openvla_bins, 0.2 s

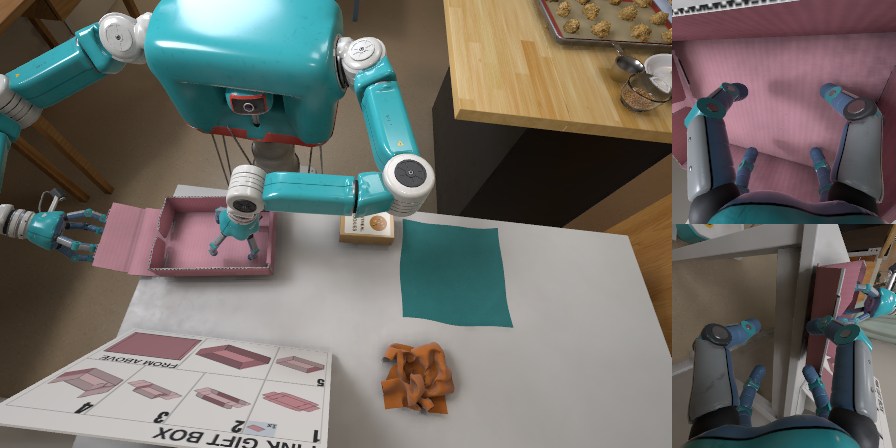R -542 36 750, 81 25 53, 44 35 -83, 70, tips 0 -42 123, 41 0 123, 0 42 123, -42 0 123. L -237 33 761, -36 44 82, 64 -52 57, 100, tips 0 57 123, 57 0 123, 0 -57 123, -57 0 123. Base. Camera 1488, 5 -46 -88

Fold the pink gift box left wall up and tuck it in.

135 122 118 128 122 131 141 128 128 128 128 128 128 128 128 128 128 128 128 128 128 128 128 128 128 202 128 128 128 128 128 128 128 128 128 128 128 128 128 128 128
